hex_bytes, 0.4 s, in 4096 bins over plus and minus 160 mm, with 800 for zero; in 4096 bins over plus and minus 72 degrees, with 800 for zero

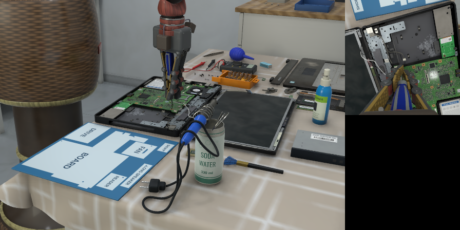R 0 394 1096, 0 100 0, -82 -1 57, 11. Base. Camera 457, 0 39 92, 100 -1 0

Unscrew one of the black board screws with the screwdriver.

7F481B8057FE7FECF1FD4800800800
